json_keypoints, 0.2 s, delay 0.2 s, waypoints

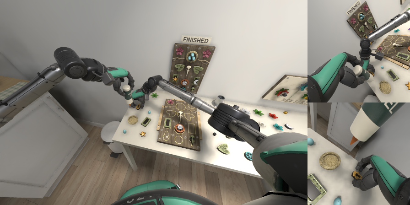R 553 -16 16, -1 0 -100, 43 90 0, 34, tips 15 22 125, 23 71 126, 6 71 125, -10 40 66, -21 39 59. L 484 23 206, 12 -13 -98, -69 70 -18, 28, tips 15 -25 124, 24 -68 125, 6 -68 125, -10 -43 56, -22 -42 51. Base. Head -12 42. Camera 112 -17 498, 68 -15 -72, -21 -98 1
{"right": {"points": [554.3, -16.8, 136.1, 541.5, -40.4, 16.1, 564.7, 8.0, 16.1], "thumb": [15.0, 22.5, 124.7], "index": [23.4, 70.8, 125.9], "middle": [6.1, 71.5, 125.4], "ring": [-9.6, 39.9, 65.7], "little": [-21.2, 39.2, 59.2]}, "left": {"points": [469.3, 38.4, 323.8, 467.5, 39.4, 201.4, 500.6, 5.9, 210.0], "thumb": [15.4, -25.3, 124.1], "index": [24.2, -68.0, 125.1], "middle": [6.4, -68.4, 125.1], "ring": [-9.9, -42.9, 55.5], "little": [-21.7, -41.7, 51.0]}, "base": [0.0, 0.0, 0.000], "head": [-0.210, 0.736]}

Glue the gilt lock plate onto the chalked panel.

{"right": {"points": [553.6, -16.9, 135.5, 544.8, -33.2, 15.5, 560.9, 1.1, 15.6], "thumb": [15.0, 32.5, 124.7], "index": [23.4, 60.8, 125.9], "middle": [6.1, 62.5, 125.4], "ring": [-9.7, 39.9, 65.5], "little": [-20.9, 39.2, 59.2]}, "left": {"points": [468.9, 38.6, 323.8, 472.3, 34.4, 202.8, 495.0, 11.3, 208.7], "thumb": [15.3, -34.1, 122.2], "index": [23.1, -64.8, 124.8], "middle": [6.2, -64.4, 124.1], "ring": [-10.0, -43.2, 55.1], "little": [-21.1, -40.8, 51.8]}, "base": [-0.2, -0.6, 0.000], "head": [-0.210, 0.734]}
